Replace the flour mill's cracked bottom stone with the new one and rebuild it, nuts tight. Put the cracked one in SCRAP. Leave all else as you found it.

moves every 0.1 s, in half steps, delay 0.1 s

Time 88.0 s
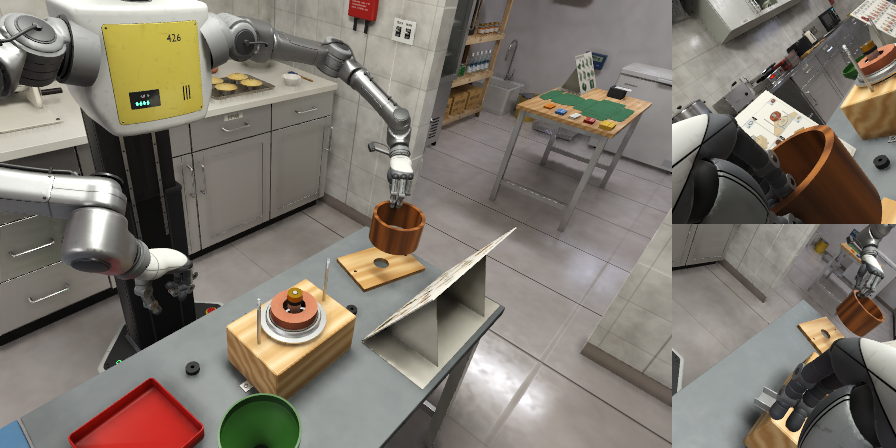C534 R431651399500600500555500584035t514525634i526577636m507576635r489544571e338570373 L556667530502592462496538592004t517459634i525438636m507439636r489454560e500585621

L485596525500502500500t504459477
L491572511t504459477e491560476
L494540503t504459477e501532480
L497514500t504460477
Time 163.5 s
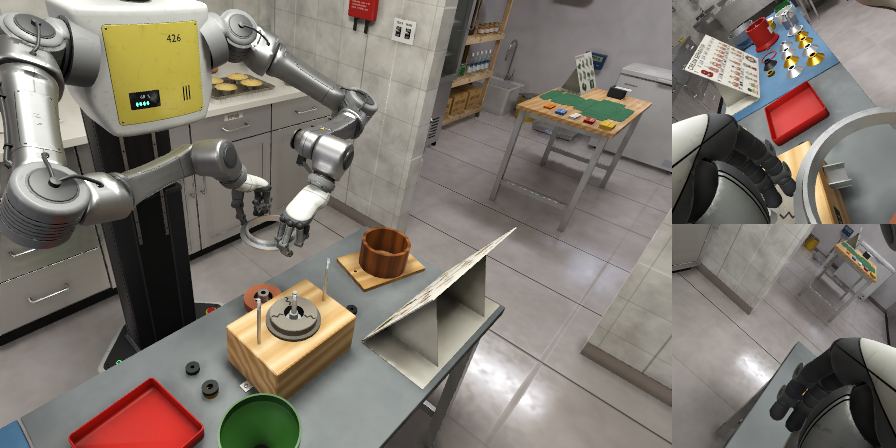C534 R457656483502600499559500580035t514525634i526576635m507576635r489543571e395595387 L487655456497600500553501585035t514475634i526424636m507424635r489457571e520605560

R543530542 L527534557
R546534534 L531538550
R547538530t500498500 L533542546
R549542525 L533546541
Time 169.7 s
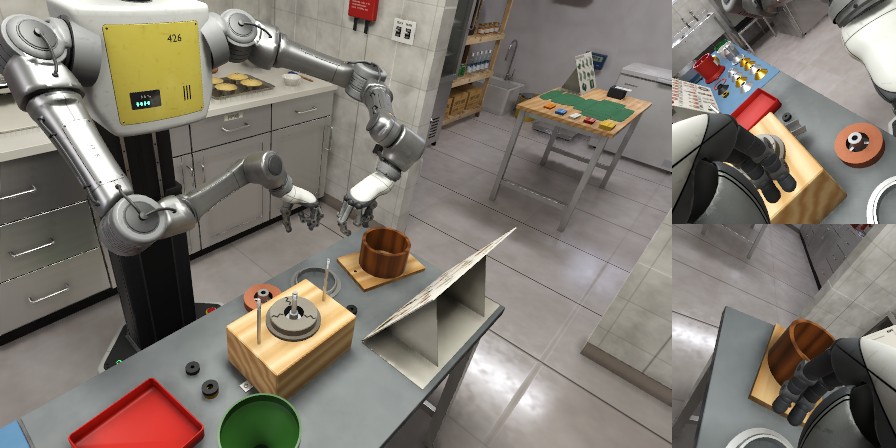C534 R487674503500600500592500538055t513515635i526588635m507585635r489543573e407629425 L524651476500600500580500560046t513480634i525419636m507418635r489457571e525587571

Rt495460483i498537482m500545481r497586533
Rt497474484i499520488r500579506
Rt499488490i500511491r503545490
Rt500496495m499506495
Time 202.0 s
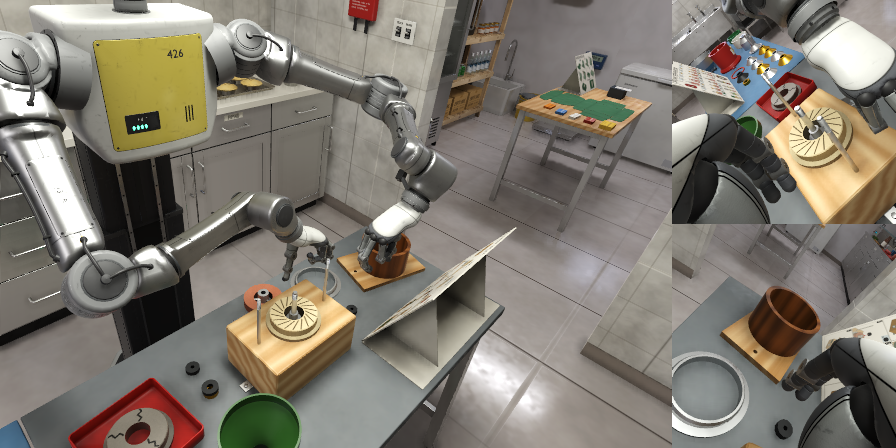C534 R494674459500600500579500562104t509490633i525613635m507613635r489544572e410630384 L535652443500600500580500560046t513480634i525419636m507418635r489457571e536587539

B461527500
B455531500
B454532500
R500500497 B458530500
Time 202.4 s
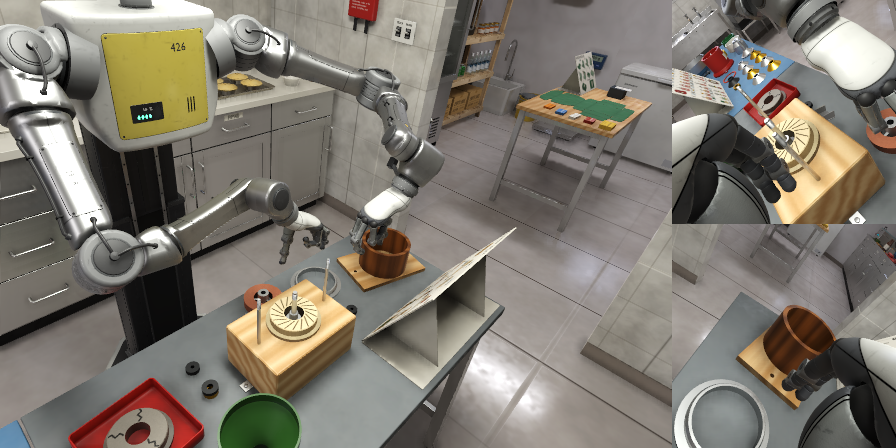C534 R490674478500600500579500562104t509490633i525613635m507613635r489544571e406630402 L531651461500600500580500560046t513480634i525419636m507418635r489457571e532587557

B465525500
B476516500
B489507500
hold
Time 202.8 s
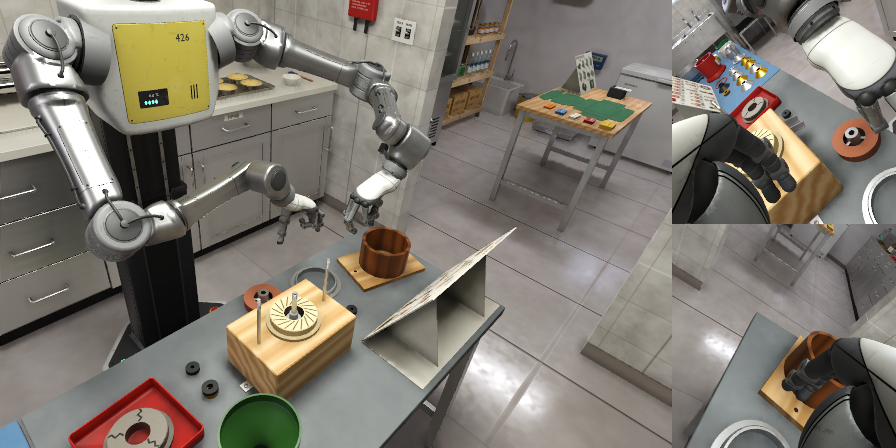C534 R487674496500600499579500562104t509490633i525613635m507613635r489544571e402629419 L528651479500600500580500560046t513480634i525419636m507418635r489457571e529587574

hold
hold
hold
hold
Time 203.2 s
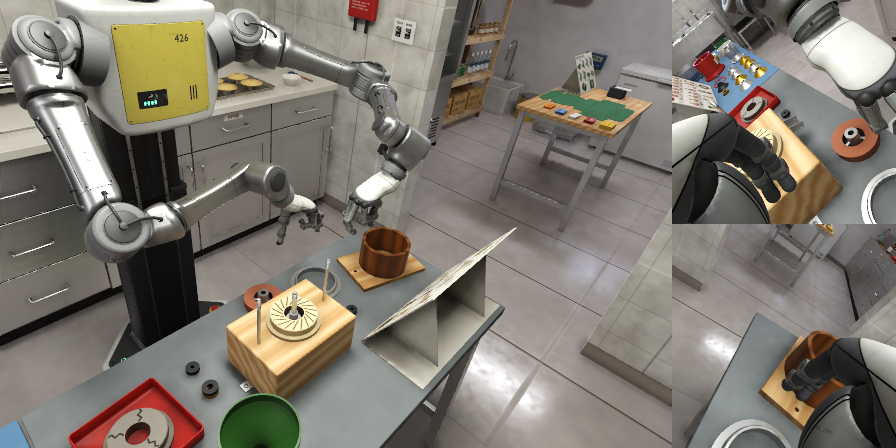C534 R487674495500600500579500562104t509490633i525613635m507613635r489544571e402629420 L528652478500600500580500560046t513480634i525419636m507418635r489457571e528587574

hold
hold
hold
hold
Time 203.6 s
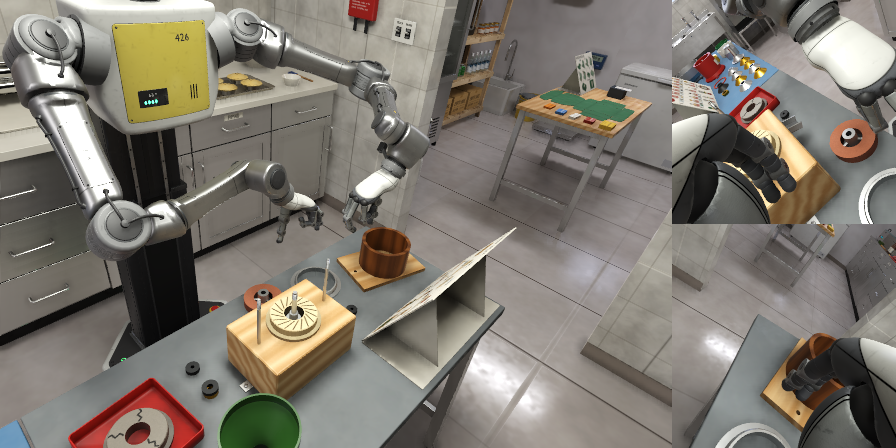C534 R486674496500600500579500562104t509490633i525613635m507613635r489544571e402630420 L527651480500600500580500560046t513480634i525419636m507418635r489457571e528587575

hold
R496504504t501506501i500496501m500495501 L492518500500498500500t501496500i500504500m500503500
R496510507500498500500t501509501i500493501m500492501 L483544497500494500500t501495500i500505500m500505500
R496516507500496500500t502511500i500490500m500490500 L469572491501486501500t500499500i500501500m500502500
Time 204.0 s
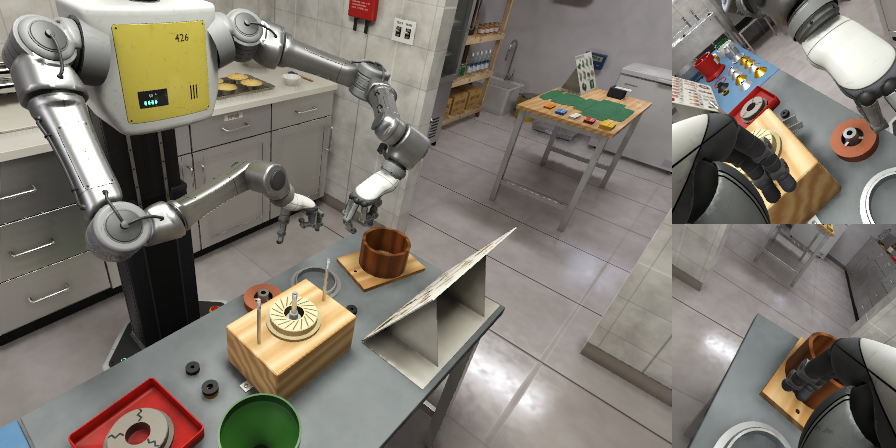C534 R486674496500600500579500562104t509491633i525612635m507612635r489544571e402630421 L527653479500600500579500561044t514480634i525419636m507419635r489457571e528588575

R498518507499496499500t502510500i500490500m500490500 L461590487501480501500t501489498i500506499m500505499r500500499
R497524508499494499500t502510500i500490500m500489500 L461604487500476500500t500499500i500501500m500501500r500499500
R495530513499492499500t502510500i500490500m500489500 L468614489500472500500t500493499i500505499m500504499r500500499
R494534517500490500500t502511500i500490500m500489500 L478618494500472500500t499503500i500499500m500499500r500500501
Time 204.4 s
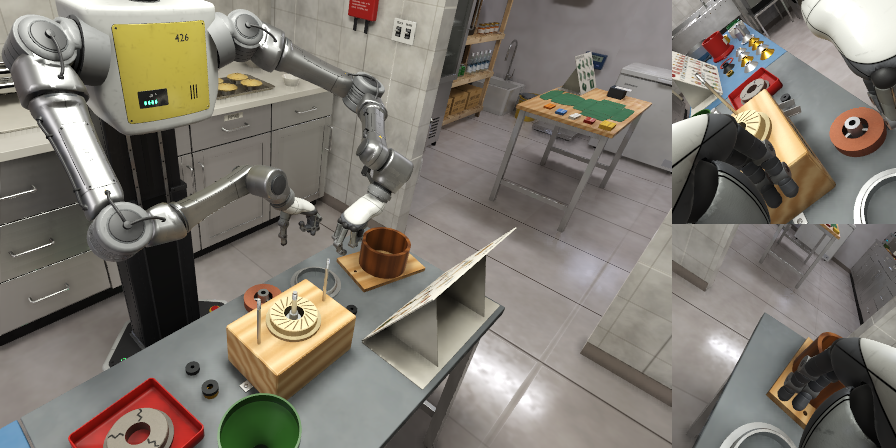C534 R486679498501600499577500564077t511505634i525598636m507599636r489544571e402631422 L521671477498600501571500570031t515472633i525425635m507424635r489456571e524599574

R494538520501488499500t502511500i500490500m500489500 L486618497499474501500t500502500e469564491
R494540520500486497500t502510500i500490500m500489500 L493612501500478500500m500499501
R494542520499486499500t501509501i500489500m500489500 L497600500500482500500
R495544518499486499500t501507501i500495500m500495500 L497574500499490499500
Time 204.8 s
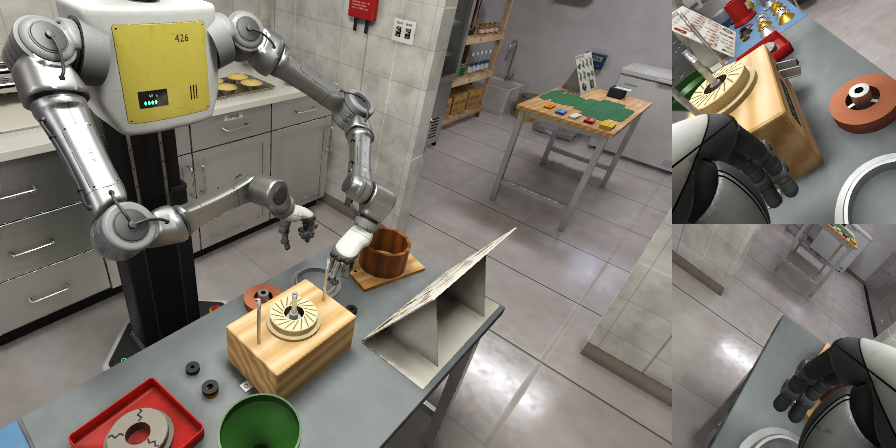C534 R485687501501600499571500571050t513519634i525585636m507584636r489544571e403632425 L518696476496600502557501582034t515474634i525425635m507424635r489457572e518612572

R495544518500486497500t500502500i500495500m500496500 L497546500
R495542515500488497500t500500499 L497520500
R495540513499490499500t500506498i500494499m500495499r500500499
R496536507499492499500t500501500i500499500m500499500r500499500
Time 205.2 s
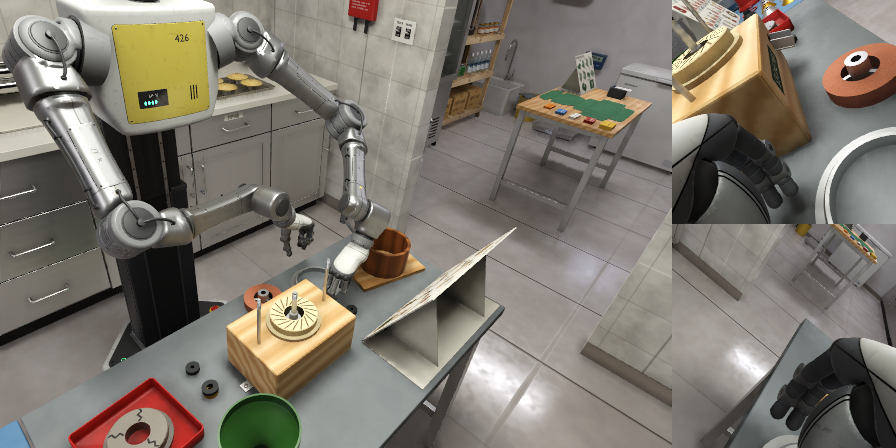C534 R485697505503600499563500577037t514524634i525577636m507577636r489544571e405633428 L518708476496600501553501585034t515474634i525424635m507424635r489456572e514618570

R497532506500494497500t500503500i500498500m500498500
R497532503501496499500t500498501i500501500m500501500
R497530500500498500500i500501500
R497518500r500501500
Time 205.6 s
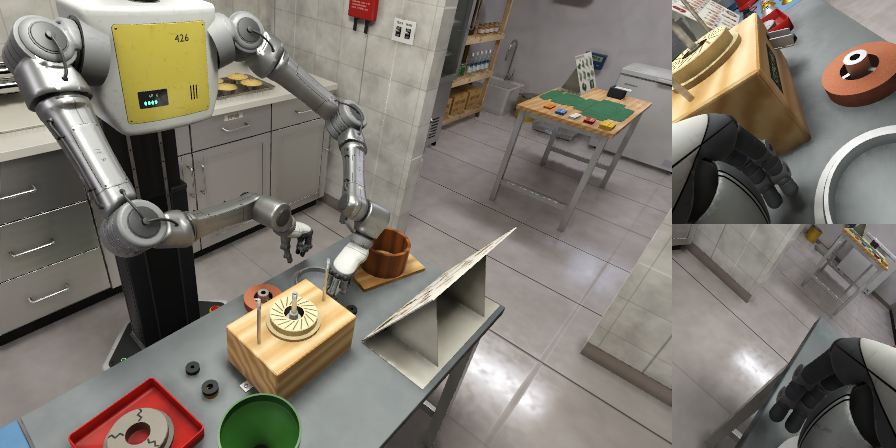C534 R485704506503600498560499580032t515527634i525575635m507575635r489543571e405634431 L518708476497600501553501585034t515474634i525424635m507424635r489456572e514618570

hold
R497498500
hold
R499500499 L497500500
R503510500 L500510503
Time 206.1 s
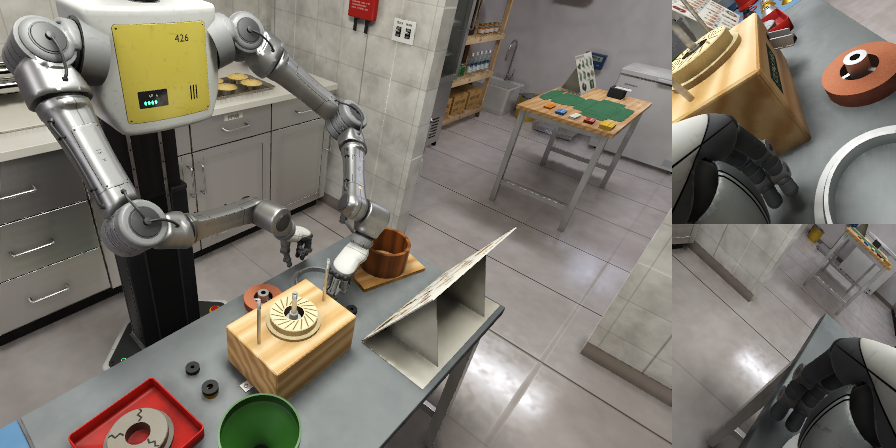C534 R485707506503600498559500581035t514525634i525576636m507576635r489544571e405635432 L518708476497600501553501585034t515474634i525424635m507424635r489456572e514618570

R506520500 L503522506
R506524500 L501524504
R500522500 L499520501
R497512500 L497510500
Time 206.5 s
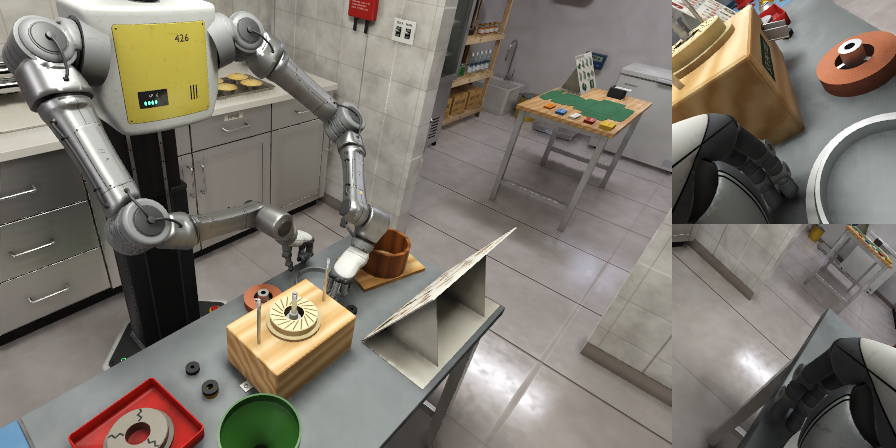C534 R486711506503600498559500581035t514525634i525576636m507576635r489544571e406635434 L518712477496600501553501585034t515474634i525424635m507424635r489456572e513620569

hold
hold
hold
R502500496 L494498505
R506500492 L490500507
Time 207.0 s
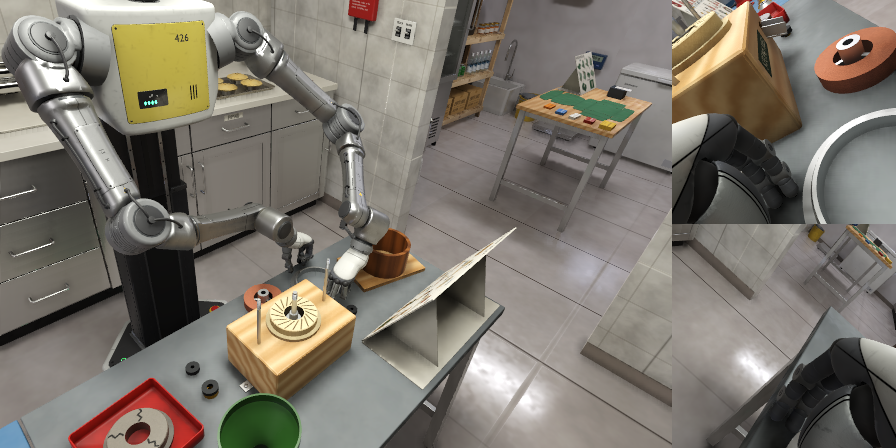C534 R486712506503600498559500581035t514525634i525576636m507576635r489544571e406636434 L518713477497600501553501585034t515474634i525424635m507424635r489456572e513621569

R506502492 L488502508
R506502492 L490500507
R506500492 L488500508
R506498492 L487500509
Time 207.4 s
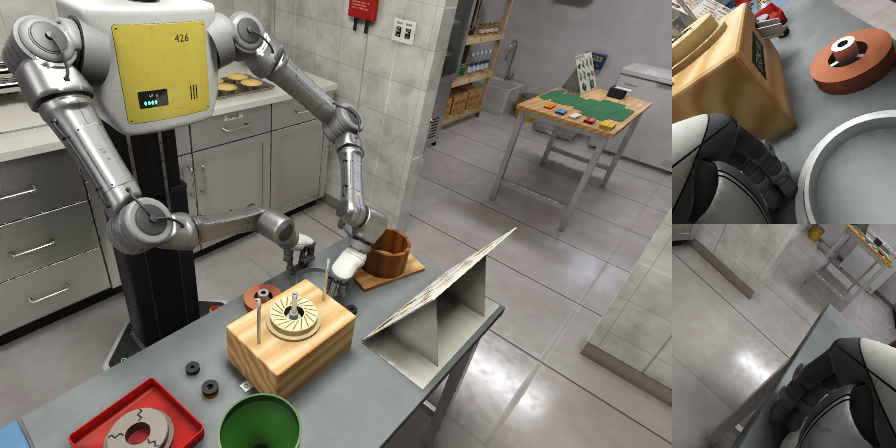C534 R488713505503600498559500581035t514526634i525576636m507577635r489544571e407635434 L517713478497600501553501585035t514474634i525423635m507424635r489456572e512621570

R507498490 L486502511i501501500
R509498489m498499500 Lt500498500
L484502509
Lt501496500
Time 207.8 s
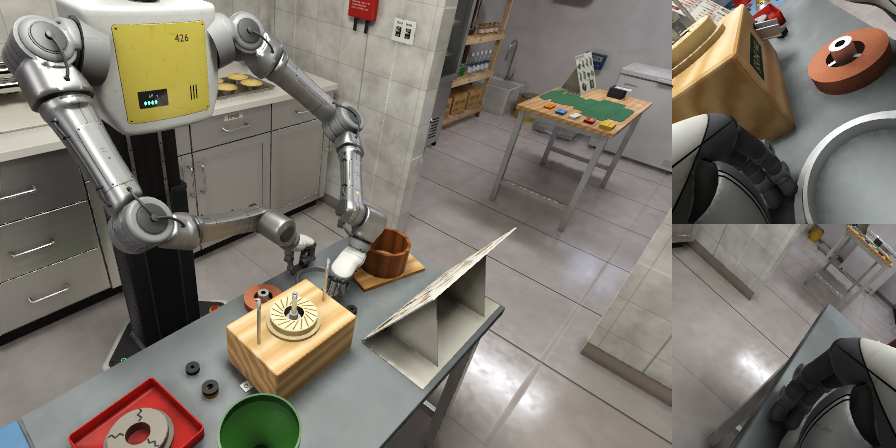C534 R488713505502600499559499581035t514526634i525576636m509577635r489544571e407635434 L517713478498600500554501584038t514478634i525423636m507424635r489456572e512621571

Rt500499500m497498500 Li501502500
Rm497497500 Lt501494500
hold
Rt500498500m496497500 Lt501493499
R507496487m496497499 L484502509i500503499
R507486487 L484490509i500504499
R507474487m496496499 L483478508t501493498
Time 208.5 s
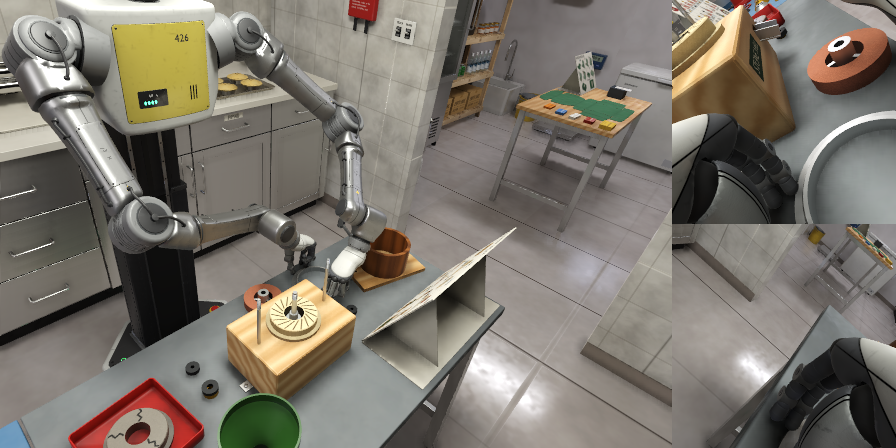C534 R488713505502600499559499581035t514526634i525576636m508577636r489544571e408634434 L517713478498600500554501584038t514477635i526422636m507424635r489456572e512621571

R507460487 L481466509i500505499
R507450487 L483456511t501493498i500505499
R506440486m496495499 L481446509t501492499
R503432483m496495498 L481438506i500506499
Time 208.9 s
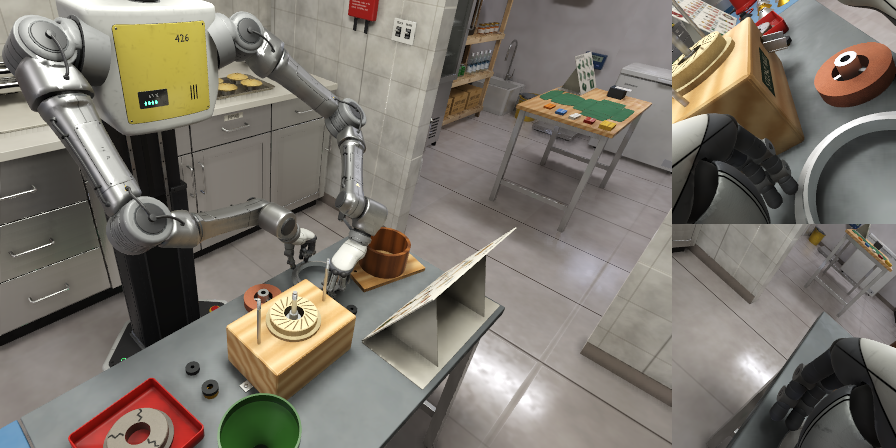C534 R488706505502600500558499581035t514525634i525576636m507578636r489544571e408633431 L517706478499600500554501584037t514476634i526422636m507424635r489456572e514617574

R502428479 L479434504
R501426477t500498500 L474432502i500507499
R498426477m497494498 L472434499
R497426476 L470434498i500508499
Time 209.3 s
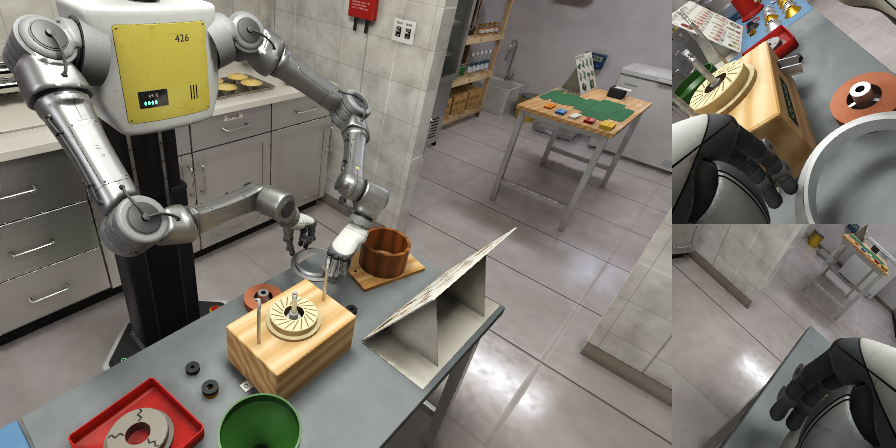C534 R486692504502600499558499581036t514525634i525576636m507578636r489544571e408629425 L516692477499600500554501584036t514475634i526422636m507424635r489456572e517611577

R495428472m497493498 L469434496t501493498
R492428469 L466436493i499508498
R490430466 L465438489t501492498
R490432463 L464438488i499509498
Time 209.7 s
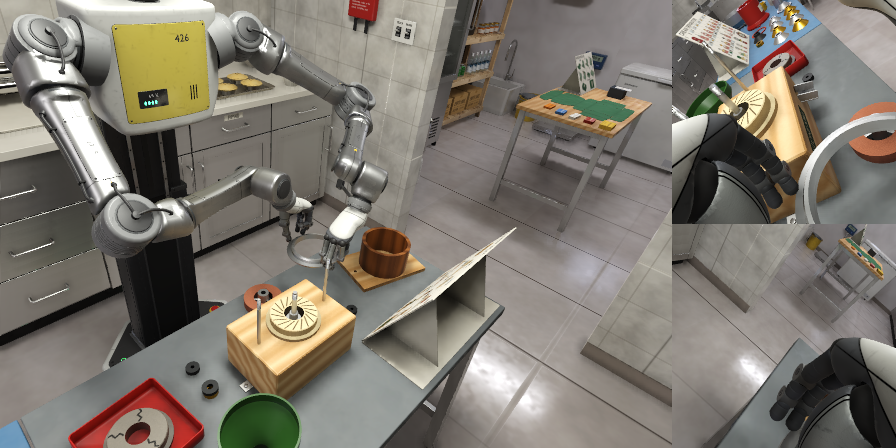C534 R483678501502600500558499581036t514525634i525576636m507577636r489544571e408624418 L513677474499600499554501584036t514476634i526422636m507424635r489456572e520606578

R489434459 L462438483
R487434457m497493498 L462442480
R486436453t500499501m497492497 L461444476i500509498
R486438450 L461444473t502491499
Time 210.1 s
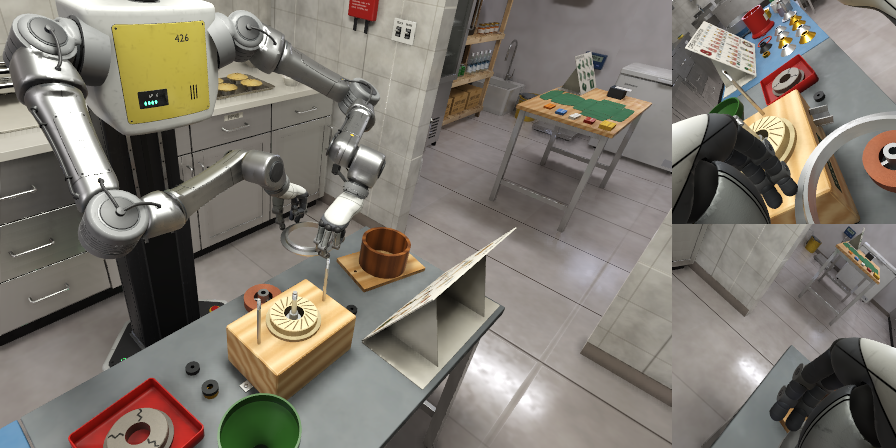C534 R479665496502600500558499582036t514525634i525576636m507577636r489544571e406617410 L508664469499600500554501584036t514476634i525423636m507424635r489456572e523602575

R486442447 L460446469
R486444444 L460450466i501509498
R488446440 L462452462i501510498
R489448436t500499500m497491497 L464454459
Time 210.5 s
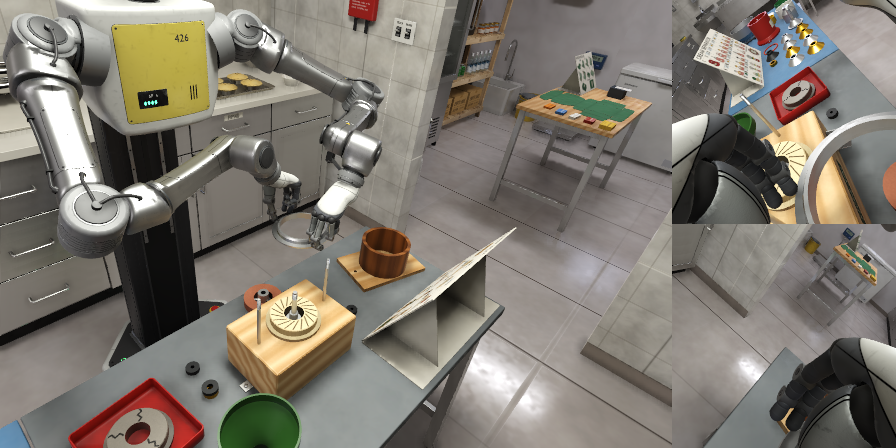C534 R474653488502600500558499582036t514525635i525576636m507577636r489544571e402610401 L503653461499600500554501584036t514475634i525423636m507424635r489456572e525599568

R491452432 L466456455t502491498e507488444
R494456429 L466460452e506488442
R497460426 L469466450i500511497
R500464424 L473470445
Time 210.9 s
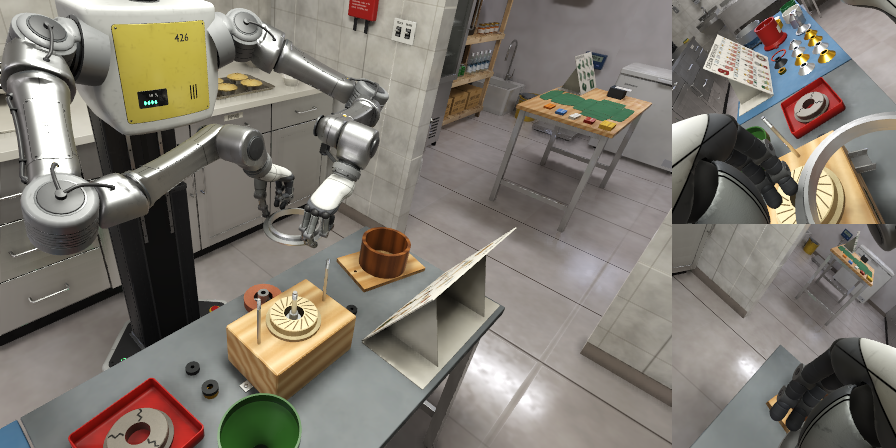C534 R470644477502600500558499581036t514525635i525576636m507577636r489544571e396601392 L500643450498600500554501584035t514475634i526423636m507424635r489456572e527597557

R504470419 L478476444
R507476417t500500499m497490496 L481482441i500512497
R513484417 L486490439
R518492417 L492498439
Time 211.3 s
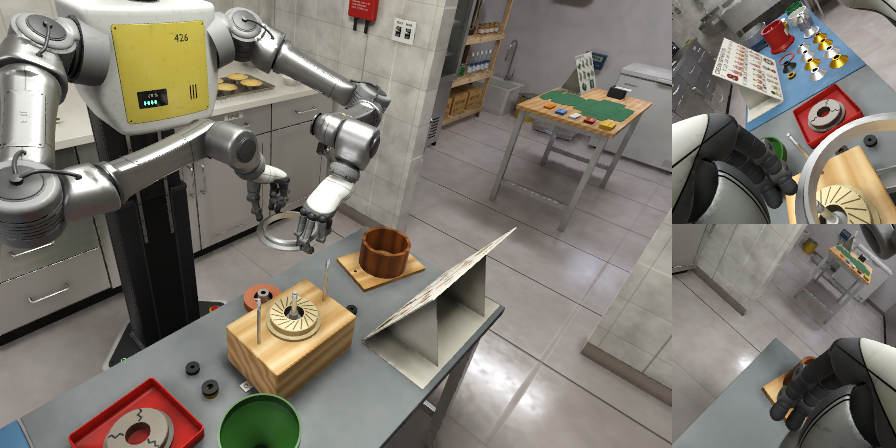C534 R469638463502600500558499582036t514525634i525576636m507577636r489544571e389592385 L498638436498600500554501584036t514475634i525422635m507424635r489456572e527595543

R522504419m497490496 L498510442
R525512422i500499500m498493498 L500520445i500513497
R528526427t500507499i500496499m499494498r500500499 L502534452t502490498
R527538436t501513498i499493499m499493498r500500497 L501546460
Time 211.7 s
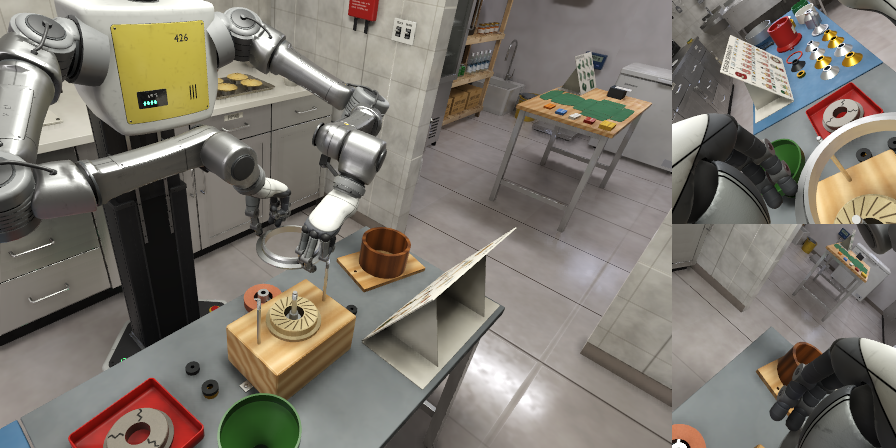C534 R471640449502600500558499582036t514524634i525576636m507577635r489544571e383588382 L501639422498600500554501584036t514475634i525423635m507424635r489456572e524595529

R526550448t501516497i499493498m499490497 L501556472
R524556461t501512497i500496499r500500497 L498564480i501512497
R519562474t500505499i500501500m497490497r500500497 L495570491t502489498
R515566481t498487503i501508502m496495499r500500503e502528511 L494570500t502490498
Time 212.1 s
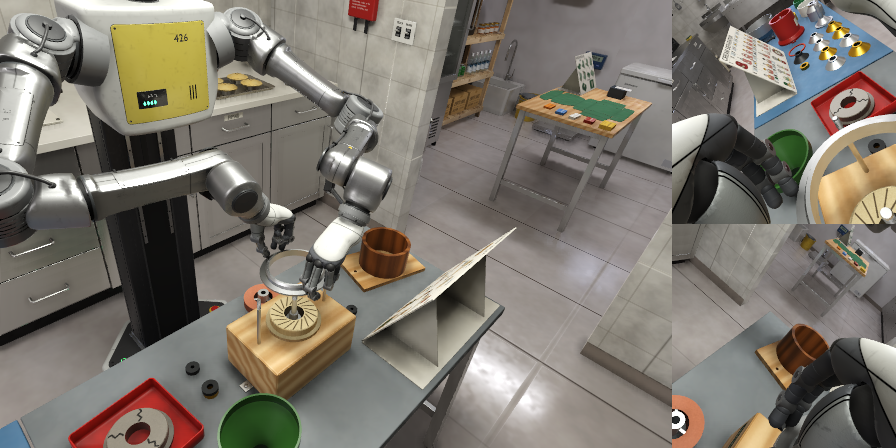C534 R475650440502600500558499581020t517538631i525568634m511580636r489544568e382592383 L504650413497600500554501584034t514474634i526424635m507424635r489456572e519598521

R509564486m495493498 L491568505
R505560490 L491566508t500501500i499494502
R499556499r500500501 L496556504t499507502i499490503
R499546501m500501500 L497548503t498509502i499490502
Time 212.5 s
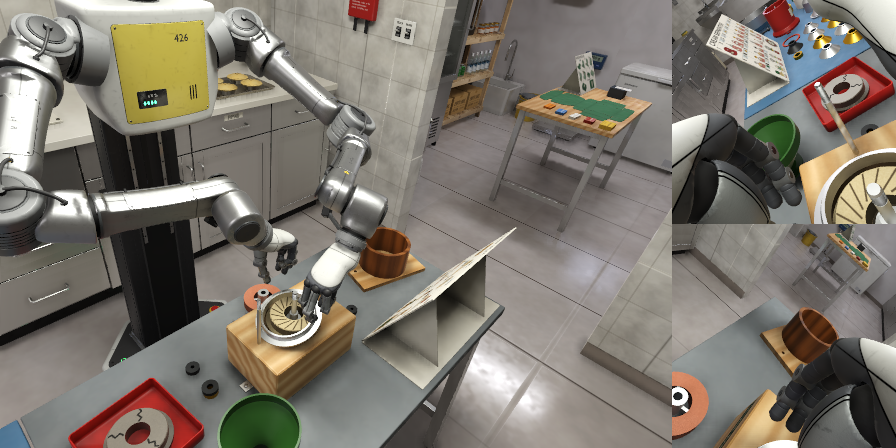C534 R477664437503600499559499581033t515526634i525576636m506575635r489544571e383598385 L503664413497600501554501584019t516464632i526434633m507424635r489456572e515605519

R499536501m501502501 L499536501t499508502i500495501
R498526504 L499526501
R497514503 L500512503
Lt500501500
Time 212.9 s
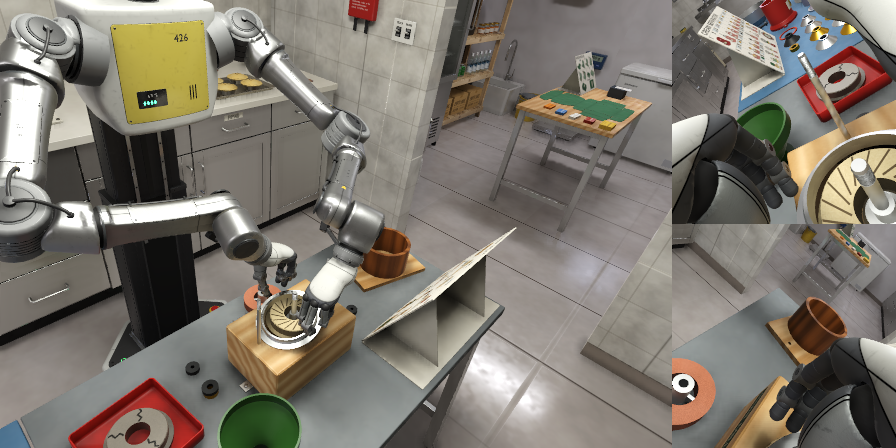C534 R477672437503600498559499581035t514525634i526576636m507576635r489544571e382603387 L503673413496600501553501585033t515474634i526424635m507424635r489456572e512609519

R499498501
hold
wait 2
R500498503 L500498503
R501498504 L501498504
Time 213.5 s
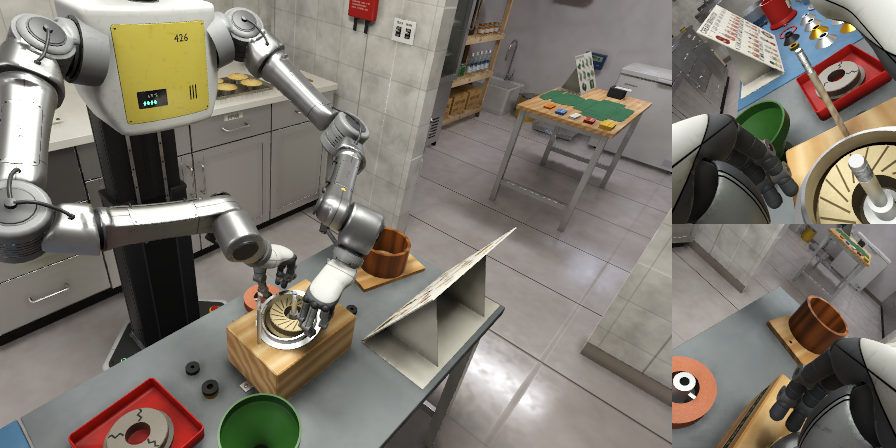C534 R477673437503600498559499581035t514525634i526576636m507576636r489544571e382603388 L503673413497600501553501585034t514474634i526424636m507424635r489456572e512609519

hold
hold
L497498503
hold
R494498497504500496500 L494498497503500497500
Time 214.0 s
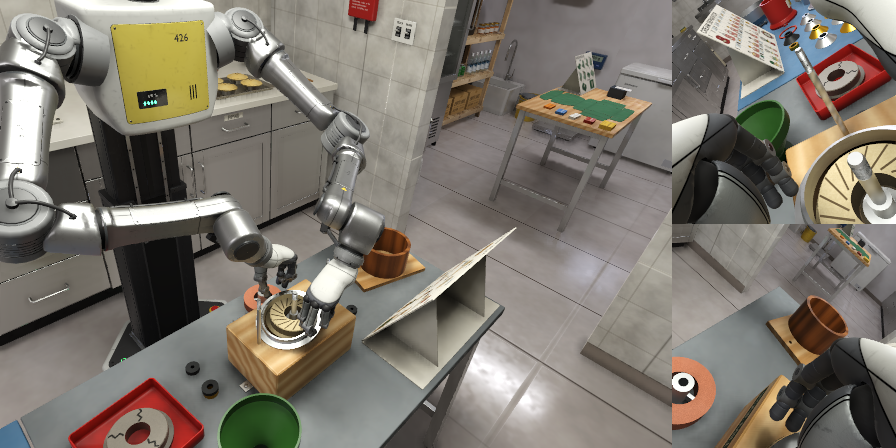C534 R477673437503600498559499581035t514525634i526576636m507576636r489544571e383603388 L503673413497600501553501585034t514474634i526424636m507424635r489456572e512609519

R486500488510502490500 L492500488510500490500
R479502481516502485500 L485502481515500486500
R479502481519500482500 L484502480517500484500
R482504484519500482500 L485504484517500484500
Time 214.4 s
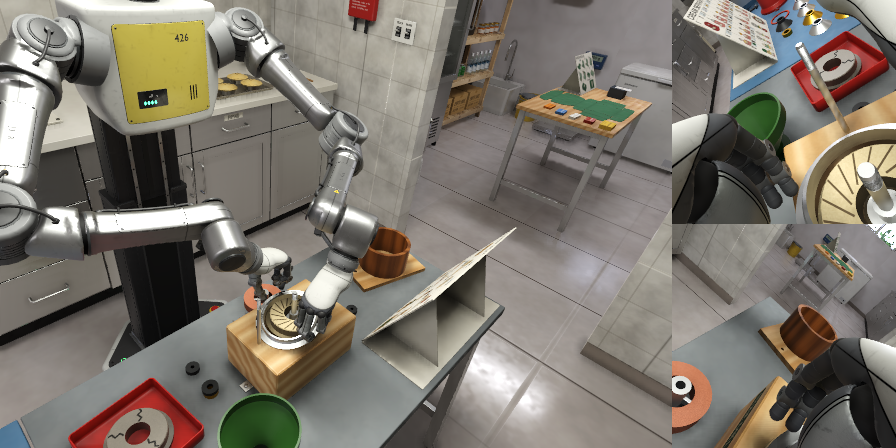C534 R475673435511599506559488580035t514525634i526576636m507576636r489544571e377604387 L502674411503600509553491584034t514474634i526424636m507424635r489456572e510607514

R488512490517500484500 L489506486517500484500
R493514496512500489500 L492512491513500488500
R497506500506502495500 L496514498506502492500
L499512501502500496500
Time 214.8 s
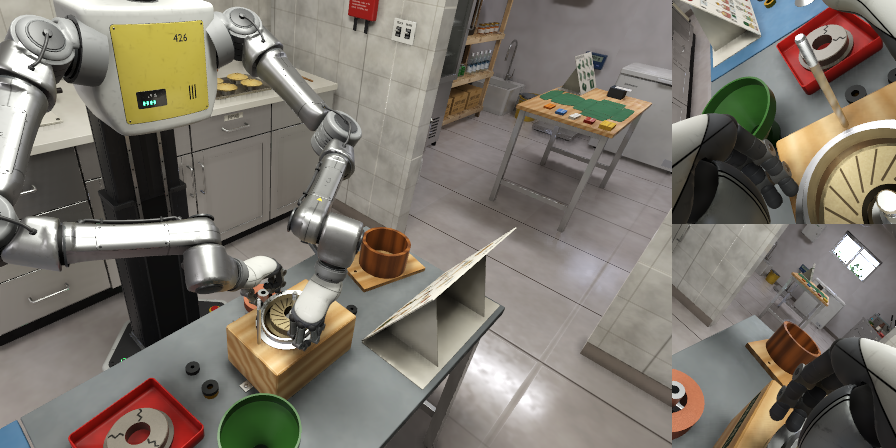C534 R473676433521596517558474577035t514525634i526576636m507576636r489544571e369608387 L500676408513597520551476582034t514474634i526424636m507424635r489456572e506604504

L498506504
hold
R500498503
hold
R501498501 L498498504
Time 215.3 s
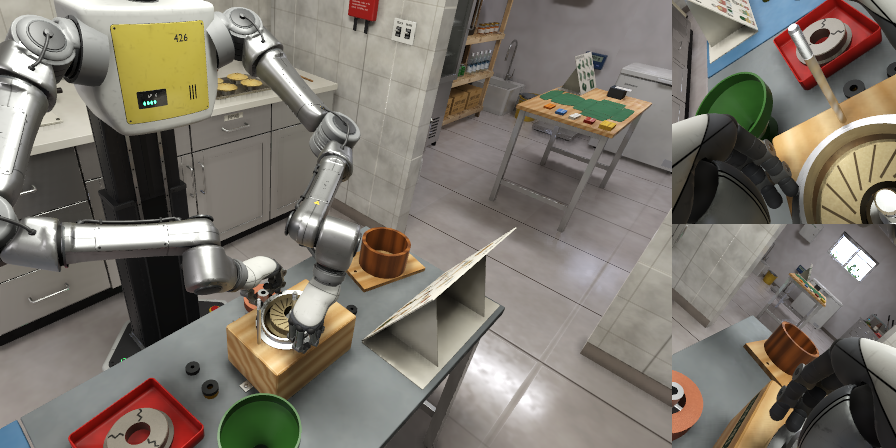C534 R473676433521596517558473577035t514525634i526576636m507576636r489544571e368608387 L500678408514597520551475582034t514474634i526424636m507424635r489456572e505605503

R504498499 L494496508
R507498496500498500500 L491496511
R509498495 L491498511
R509500495 L491498511
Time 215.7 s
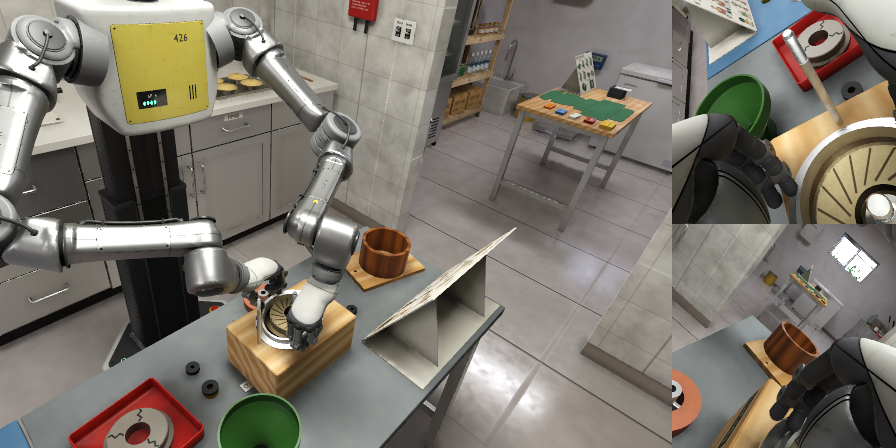C534 R474676432521596518557473578035t514525634i526576636m507577636r489544571e369608387 L499678409514597520551476582034t514475634i526424636m507424635r489456572e506605504

R507498496 L491500511
R507498496
Rm499498499
R509498495 L491502508501500501500
Rt500499500m499497499 Li501502500
hold
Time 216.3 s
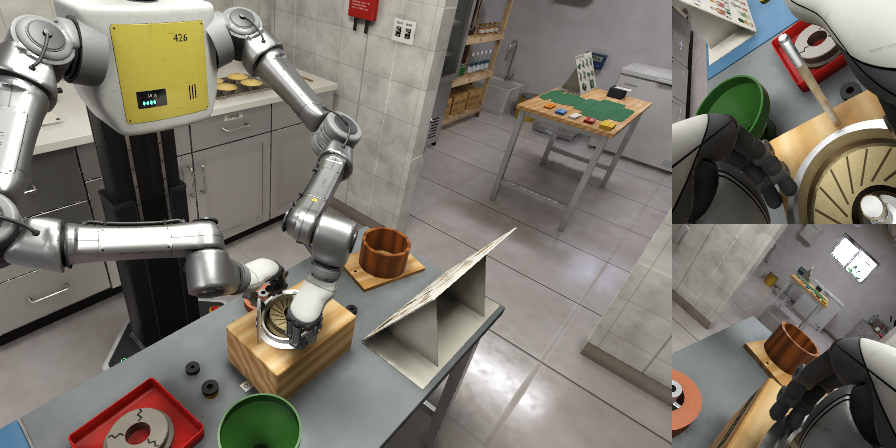C534 R475676432520596518557473577035t515526634i526576636m508578636r489544571e370608388 L499677410515597520551475582036t514476634i525423636m507424635r489456572e506605505

Rm498496499 Li502503499
R509498495
Lt500498499
Rt500498500m498495499 L490502510
Li502504499
hold
R509496495494502500500m498495499 L491498511500500503500t500495499i501503499m500503499r500500499
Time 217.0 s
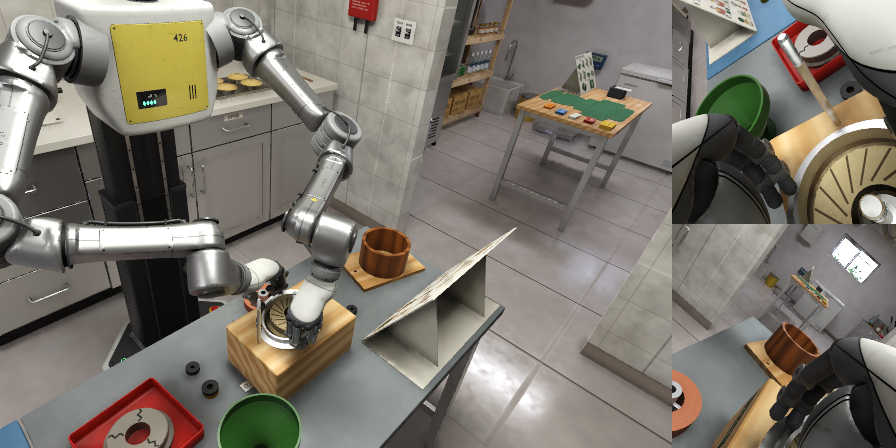C534 R475676432520596519557473578036t514525634i526576636m507578635r489544571e370608388 L499677410515597520551475583036t514476634i525422635m507424635r489456572e506605505

R511492498491502503500t500499501m498494499 L493494513497500506500t501489498i500505499m500505498r500500497
R514488500490502504500 L495490515494500508500t501483496i500509498m500508497
R515488505490502504500t500499501 L498490518494500511500t501482496i499511498r500500497
R517488506490500504500 L498492521494500511500t501484496i500510498r500500497
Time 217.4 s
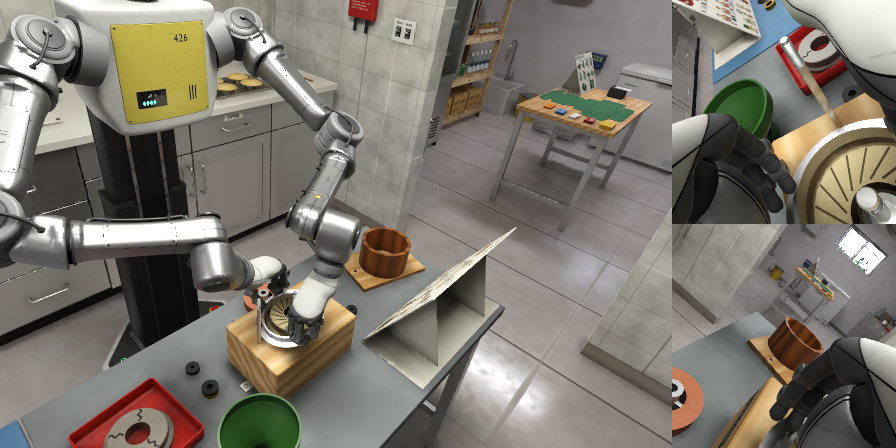C534 R475675433517598515558478578036t514524635i526576636m507576636r489544571e372607387 L500676411513598516552480583031t515473634i525420635m507431633r489456569e508606508

R517490506490500504500 L498496521495500510500t500489498i500509499m500500501r500500497
R517492506491500503500t500501500 L495500521496500507500t500494498i501507499m500497501r500500497
R517496506493500501500m498496498 L495502521496500507500t500497499i501505499m500496501r500499497
R515498505491500503500t500501499 L495504518495500510500t499499499i501504499m500496501r500499497
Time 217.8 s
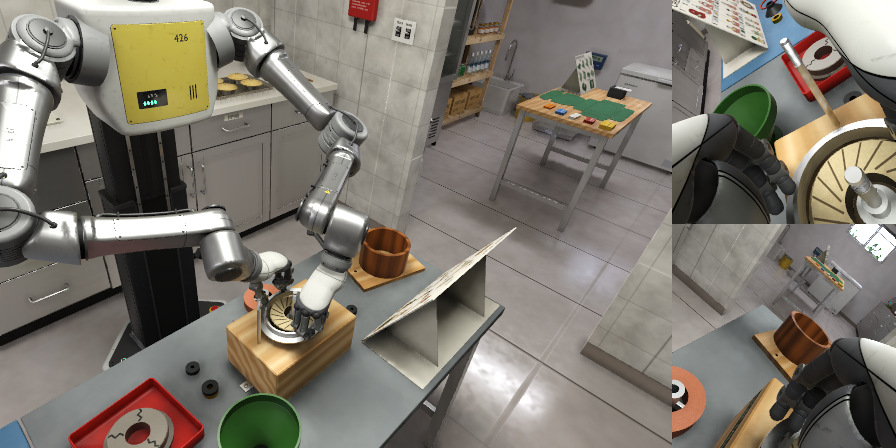C534 R477675435512599510559484579036t514524635i526576636m507576636r489544571e376606387 L502675413508599511552486584029t515471633i524421635m507431633r489456565e510607513

R514502500489500505500t500501499 L494508514494500511500t499500500i501503500m500497501r500499498
R513506496486502505500t500501499 L493512513493500513500t499500500i501502500m500498501r500499500
R510508496486502505500 L493512513491500511500r500500502
R509510495487500507500t500502500m499495499 L491514511491500511500t500498500i501503500m500499501
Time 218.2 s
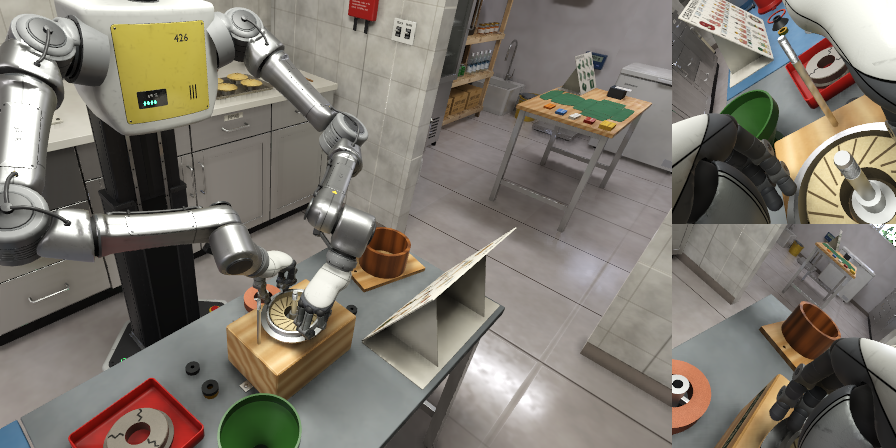C534 R478676437507600504560493580036t514524634i526576636m507576635r489544571e380605388 L502676414502600505554494584033t515474634i525423635m507427635r489455563e511609517

R509516495490500507500 L491516508495498510500t500500501i501501500m500497500r500501506
R509512495t500502500 L493516507498498507500t500499500m500497500r500501506
R503506497497502500500m500499500 Lm500498500r500501505
Rm501503501
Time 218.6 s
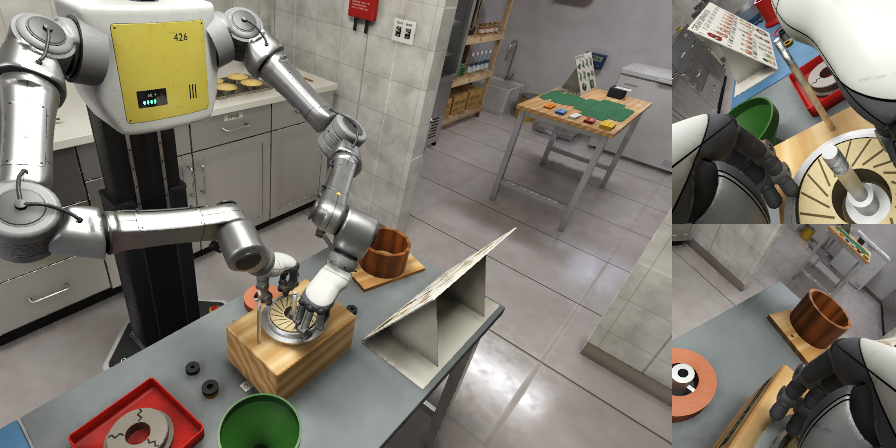C534 R479678436503600498560500580033t514525634i526576636m506572634r489544571e384605389 L501678415497600501554500584035t514475634i526424635m507424635r489456570e511612520

R501506499m501504501 Lr500500501
Rm501504501
R500502503t499496501i500503500m501508502 L501506501t499503500i500495500m500496500
R496496507t499493501i500505500m501512502 L504498496t499506500i500492500m500495500
R490490510t499492500m501512501 L509490492i500492500
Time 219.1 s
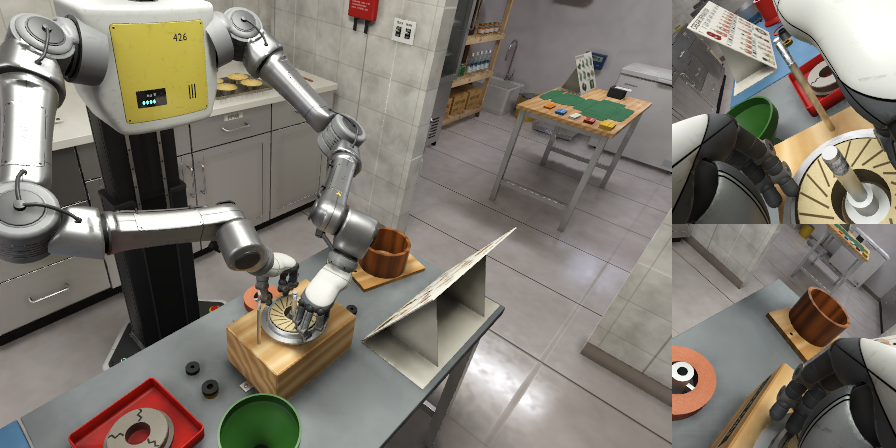C534 R479678436503600498560500580034t515526634i526577636m507575634r489544571e384605389 L501678415497600502554500584036t514475634i526424635m507423635r489456571e511611519

R488484511t499496500i500503500 L509484492t499505500i500497500m500498500
R490472510t500499500m500499500 L503470497t500501500i500501500
R493454507t500501500m499496500 L500452503t500499500
R492440497 L497434506
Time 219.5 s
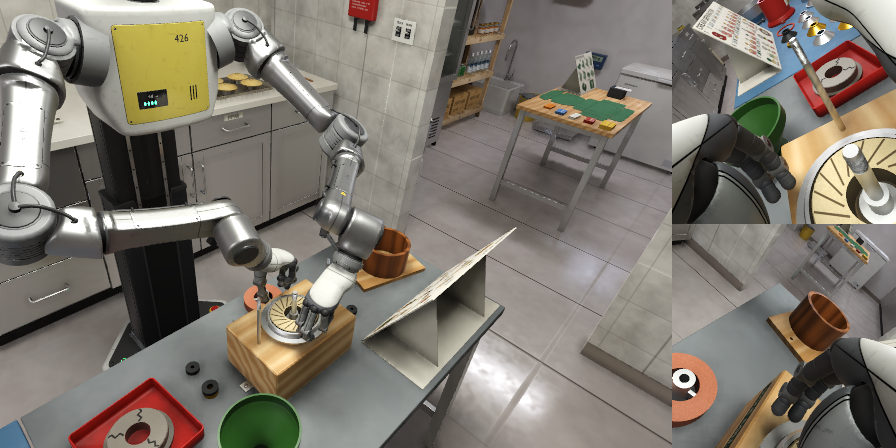C534 R477675437503600498560499580049t513519634i526582636m508586636r489544571e382604388 L503675413497600502553500585047t513481634i526417635m507419635r489456571e511610518

R486434483 L494422511500496500500
R470440459501498501500 L482422525500490500500
R448448430501496501500e453438465 L470430542500488500500
R433460412503496503500e437438466 L456452561500488500500
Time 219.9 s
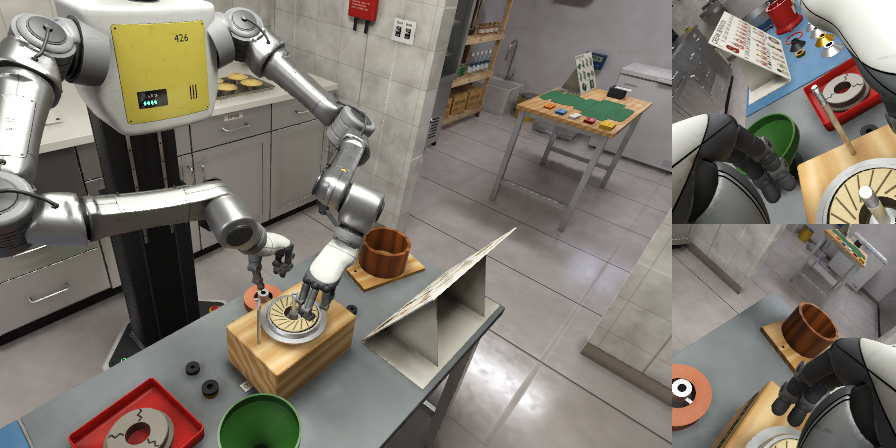C534 R474662433503600498560500580046t513520634i526582636m507582636r489544571e378596383 L502660416497600501551500586046t514480634i526418635m507419635r489456571e516605523

R425472400501496504500e429452474 L444480580500486500500
R425480397501494504500e428464482 L436512590500482500500
R424484396501494504500e435464487 L435538594500480500500
R425484397501496504500 L436556593500478500500
